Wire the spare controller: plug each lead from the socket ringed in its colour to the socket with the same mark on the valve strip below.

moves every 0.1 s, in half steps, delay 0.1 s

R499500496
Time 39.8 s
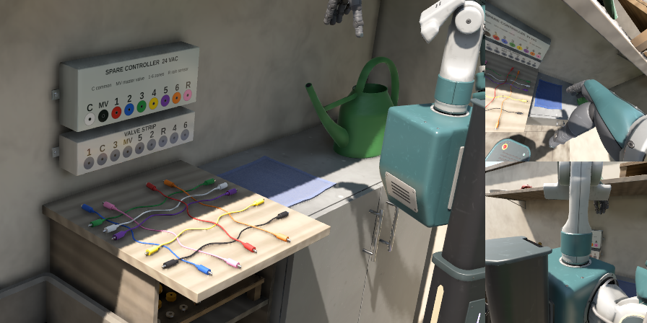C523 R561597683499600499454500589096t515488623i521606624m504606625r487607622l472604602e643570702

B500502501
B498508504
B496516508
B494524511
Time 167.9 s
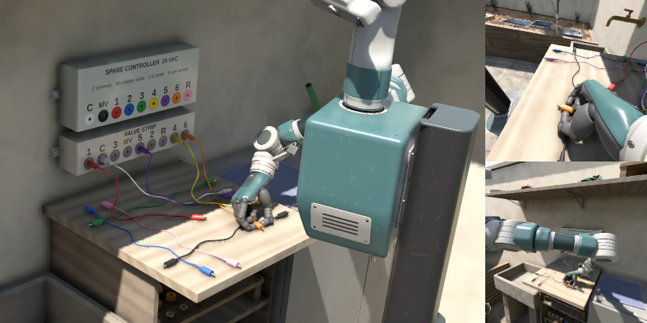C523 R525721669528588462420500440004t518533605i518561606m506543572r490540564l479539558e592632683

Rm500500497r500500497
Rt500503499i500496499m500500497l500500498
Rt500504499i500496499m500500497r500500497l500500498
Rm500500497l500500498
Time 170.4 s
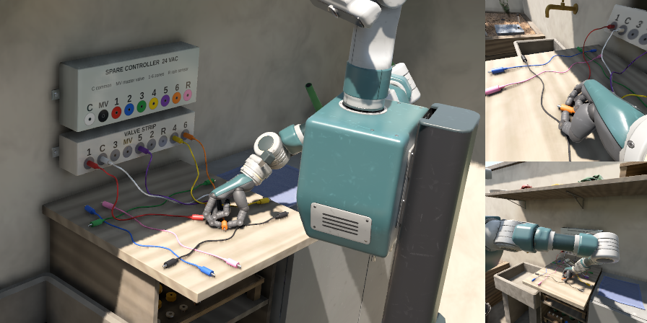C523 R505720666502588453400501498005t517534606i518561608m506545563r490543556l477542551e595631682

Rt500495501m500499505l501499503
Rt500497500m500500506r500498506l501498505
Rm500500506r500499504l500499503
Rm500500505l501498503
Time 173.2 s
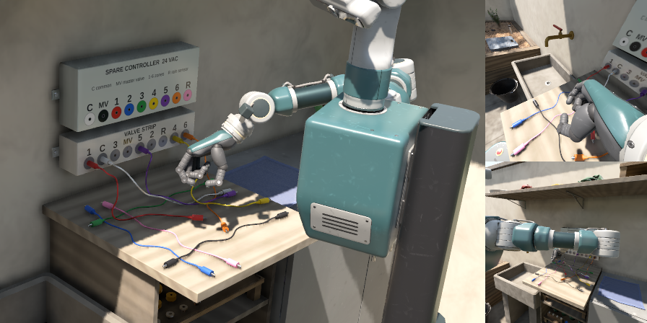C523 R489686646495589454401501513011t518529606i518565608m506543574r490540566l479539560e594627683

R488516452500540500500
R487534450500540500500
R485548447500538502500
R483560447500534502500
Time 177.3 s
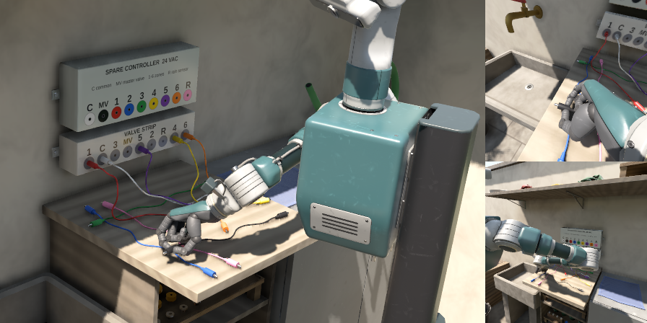C523 R476713622471588464423500564001t518536605i519559607m506545563r490543556l478542551e568653681

R486406552500540500500t501509496i501491496
R490410561500546500500t501511495i501489495m500500501
R493416568502550500500t501513493i502488493e488468510
R492424574502554500500t502515492i503486492
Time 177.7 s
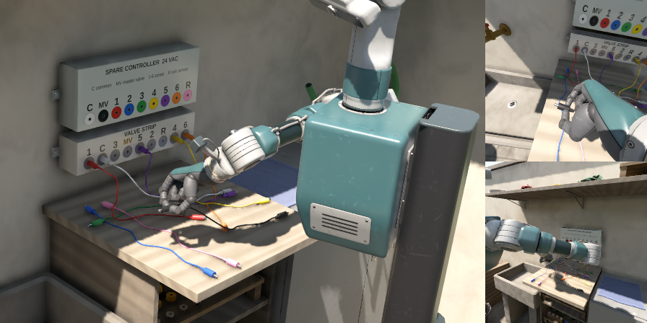C523 R473693634461588474445500583001t518536605i518558607m506546562r490544555l478542551e566647683

R488432581502560498500t502517490i503485490
R484446589500564498500t503518489i504483489r500500501
R481464594500566500500t502518489
R478484598502564500500e464498496
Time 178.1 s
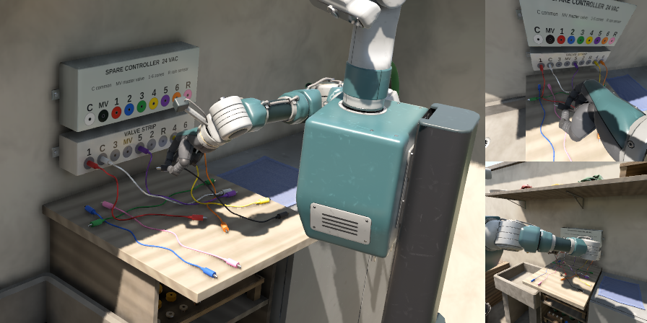C523 R470679653454589493484500599001t518536605i519559607m506546563r490544555l478542551e560643683

R474500599502560500500e462500494
R469516593502554500500
R463530584502548500500
R459540573502544500500
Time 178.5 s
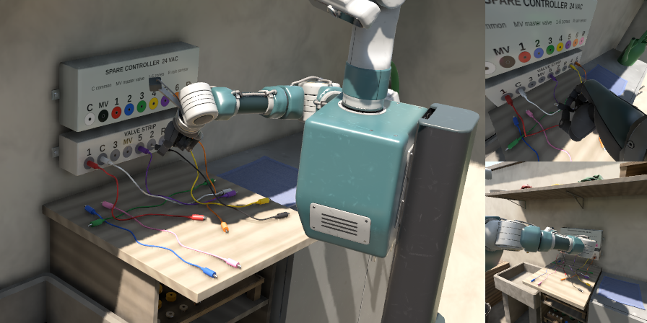C523 R465678675455589513528500596000t518537605i518558607m506546563r490544556l478542551e552643682

R458546568502540500500
R457548562504534499500
R461544555509530496500e439512472
R466538543514524491500
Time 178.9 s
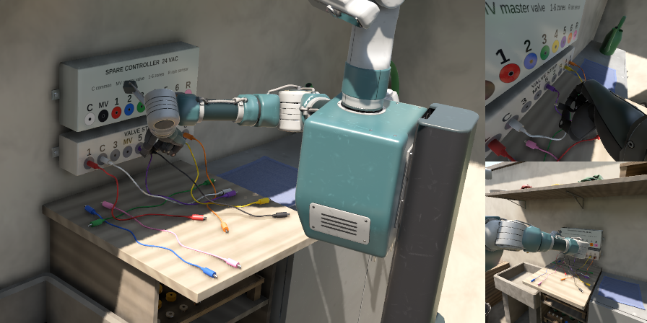C523 R456688691462589526555499583000t518537605i518558607m506546563r490544556l478542551e541648677

R468526532520516486500
R478518518520510486500
R488508508514504491500
R495502503508502494500t502516490i503484490r500500499
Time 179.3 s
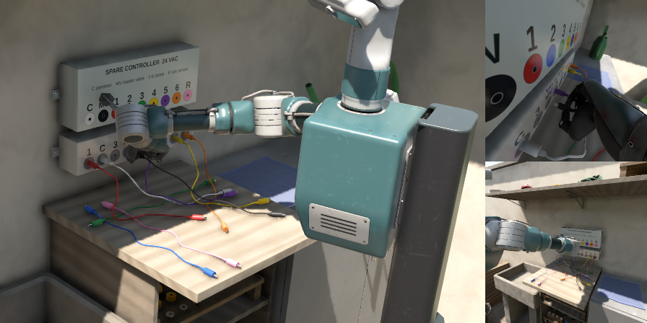C523 R450694699474588541565485574000t518537605i518558607m506546563r490544556l478542551e528649670

Rt501512493i502488493m500500499
Rt501507497i501492496
hold
Rt501508496
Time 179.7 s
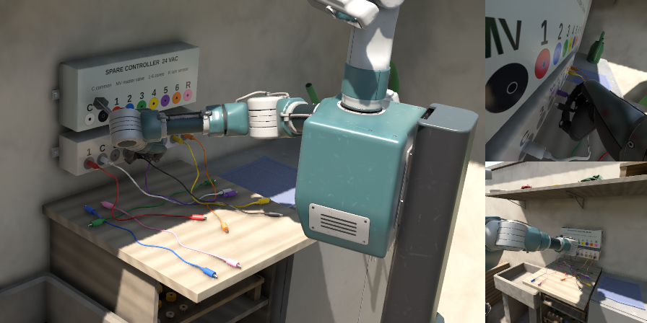C523 R450695700477587544566481573001t517536606i518559607m506546562r490543556l478542551e526650669

hold
R500500500500502500500
R498500502498506498500
R496500501497506497500
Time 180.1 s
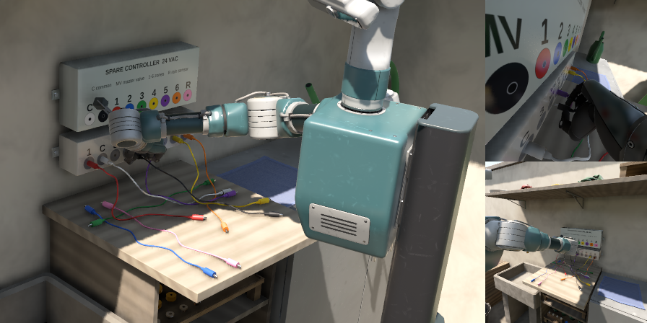C523 R450695700478587544566481572001t518536606i518559608m506546562r490543556l478542551e526650669

R494498499497506497500
R496498501
R495498503
R497498503502500502500
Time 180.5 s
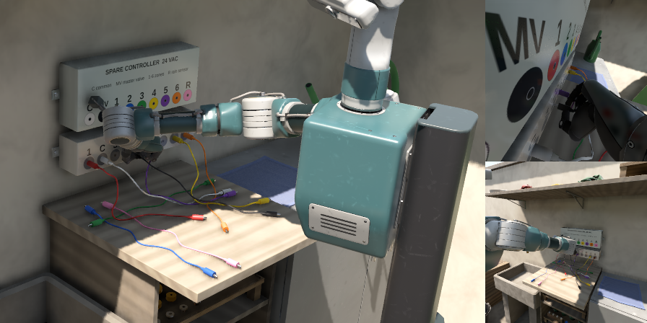C523 R448695701481588543569481570001t518536606i518559608m506546562r490543556l478542551e523649667

R498498502505498505500
R498498500507498506500t502510495i502491495m500500501
R498498502505498505500t502512493i502489493
R495498503503500503500t503514492i503487492
